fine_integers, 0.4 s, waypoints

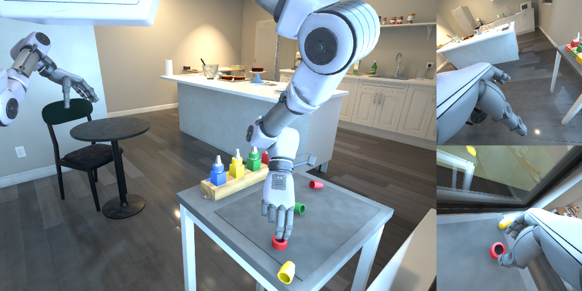R -92 -406 919, 0 0 -100, -93 37 0, 49, tips 15 15 125, 23 79 125, 5 79 125, -11 40 66, -27 38 60. L 460 194 1146, -18 -26 -95, -77 64 -3, 96, tips 15 12 123, 26 -105 124, 5 -106 125, -16 -106 122, -40 -102 103. Base. Camera -582 -148 1347, 92 -17 -37, -18 -98 1
-9206,-40599,91902,-17604,26013,5,4912,1496,1494,12458,2340,7906,12532,500,7907,12545,-1128,3970,6567,-2707,3776,5966,45978,19400,114597,12008,-25884,2420,9600,1504,1199,12309,2592,-10543,12444,500,-10619,12530,-1612,-10634,12168,-3972,-10202,10318,0,0,0

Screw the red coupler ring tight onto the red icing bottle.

-9207,-40603,87025,-17591,26020,-2,4931,1489,1510,12458,2292,7931,12545,500,7930,12559,-1152,3987,6541,-2715,3781,5905,45980,19416,114601,12008,-25885,2418,9600,1500,1196,12309,2592,-10542,12444,500,-10618,12530,-1612,-10633,12168,-3972,-10202,10319,-2,1,-1
